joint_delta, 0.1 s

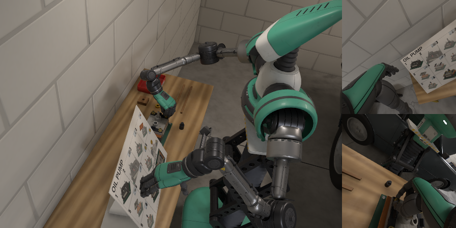R joints 61 32 -71 77 98 -103 -116, 405 -136 86, 0 0 -100, -94 35 0, 0, tips 17 37 123, 16 59 125, 7 44 70, -10 40 62, -22 40 56. L joints 2 57 41 118 66 -101 4, 373 465 342, 0 0 -100, -100 0 0, 96, tips 15 12 123, 21 -106 124, 4 -106 125, -13 -107 122, -28 -104 102. Torso joints 369. Base. Camera 390 1023 1132, 0 -74 -67, -99 -9 11

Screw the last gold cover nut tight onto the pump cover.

R479526524524513547583501t500516493i502485494m500500497r500500497l501501498 L500500500499500501499500 B500500500
